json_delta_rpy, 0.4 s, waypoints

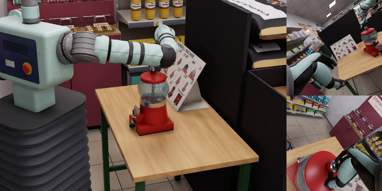R 520 -225 304, -7 -13 -99, 44 89 -15, 21, tips 13 16 90, 14 63 91, 6 37 61. L 404 335 372, 11 -34 -93, -88 41 -25, 44, tips 12 -11 105, 18 -67 105, 3 -68 105. Base. Camera -1063 -1230 1037, 75 51 -42, 56 -83 0

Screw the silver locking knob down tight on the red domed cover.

{"right": {"position": {"x": 2.0, "y": 1.2, "z": 0.7}, "rotation": {"roll": 0.2, "pitch": -0.1, "yaw": 49.0}, "thumb": {"thumb_x": -0.1, "thumb_y": -0.1, "thumb_z": 0.1}, "index": {"index_x": -0.8, "index_y": -0.7, "index_z": -0.3}, "middle": {"middle_x": 0.0, "middle_y": -0.7, "middle_z": 1.4}}, "left": {"position": {"x": 0.2, "y": 0.2, "z": -0.2}, "thumb": {"thumb_x": 0.0, "thumb_y": 0.3, "thumb_z": 0.0}, "index": {"index_x": 0.0, "index_y": 0.4, "index_z": 0.0}, "middle": {"middle_x": 0.0, "middle_y": 0.3, "middle_z": -0.1}}}
